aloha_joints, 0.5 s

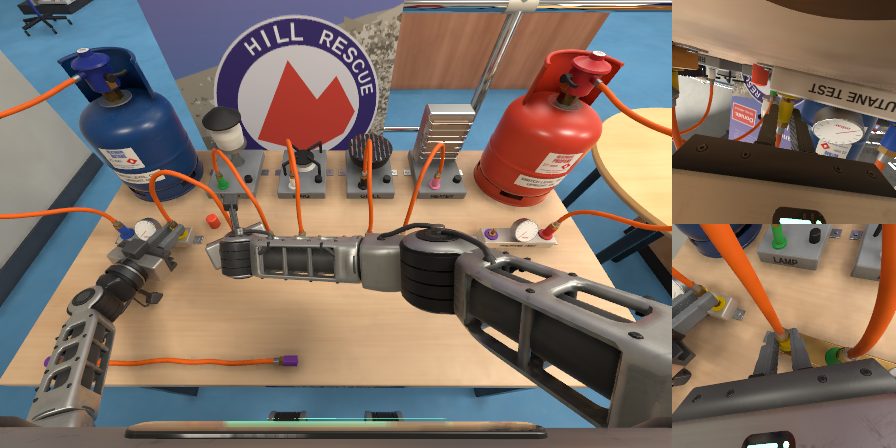R joints 49 -16 -96 56 9 -51 70, 451 221 797, 61 36 -71, 50 -86 0, 17. L joints -7 16 21 75 110 -38 79, 476 376 797, 95 -25 -19, 26 97 1, 17. Torso joints 461. Base. Head 0 54. Camera 109 -2 1324, 59 0 -81, 0 -100 0
[-0.119, 0.278, 0.359, 1.303, 1.914, -0.669, 1.373, 0.16, 0.856, -0.285, -1.668, 0.980, 0.165, -0.889, 1.226, 0.16, 0.461, 0.000, 0.000, 0.000, 0.001, 0.949]

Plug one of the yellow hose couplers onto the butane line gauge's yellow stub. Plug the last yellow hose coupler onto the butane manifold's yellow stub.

[-0.131, 0.303, 0.329, 1.323, 1.877, -0.638, 1.441, 0.00, 0.864, -0.296, -1.655, 0.966, 0.220, -0.911, 1.186, 0.00, 0.460, 0.000, 0.000, 0.000, 0.000, 0.948]
